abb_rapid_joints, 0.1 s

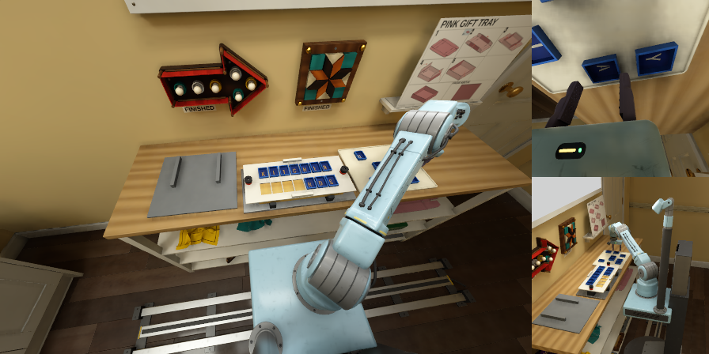R joints 43 60 -24 54 -2 82 2, 471 -540 49, 0 0 -100, 100 0 0, 57. Torso joints 495. Base. Camera 13 175 614, 59 -8 -80, -13 -99 0
MoveAbsJ [43.3,59.8,-23.7,54.4,-1.6,82.4,2.3], vmax, fine, tool0;
g_MoveTo 57.4;
Set_torso [495.2];
Set_base [0.0,0.0,0.0];

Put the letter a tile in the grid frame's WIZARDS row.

MoveAbsJ [43.1,60.4,-23.6,55.5,-0.6,80.0,3.3], vmax, fine, tool0;
Set_base [0.0,-0.2,0.0];
